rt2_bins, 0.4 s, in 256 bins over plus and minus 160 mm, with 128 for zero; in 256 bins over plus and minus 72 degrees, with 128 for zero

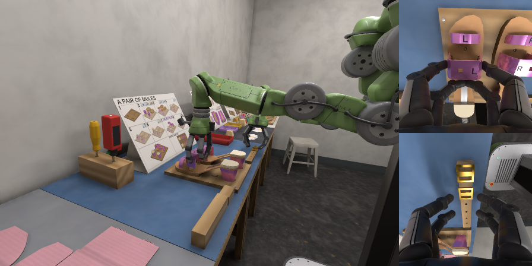R 436 -148 44, 0 28 -96, -100 0 0, 42, tips 18 -29 147, 18 29 147, -18 29 147, -18 -29 147. L 576 186 73, -1 0 -100, 0 -100 0, 56, tips 18 34 146, 18 -38 146, -18 -5 140, -18 5 140. Base. Camera 303 816 347, 39 -88 -26, -91 -41 4

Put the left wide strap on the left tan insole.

0 128 128 121 128 128 129 168 128 128 128 128 128 128 128 128 128 128 128 128 128 128 125 128 129 129 171 128 128 128 128 128 128 128 128 128 128 128 128 128 128 128
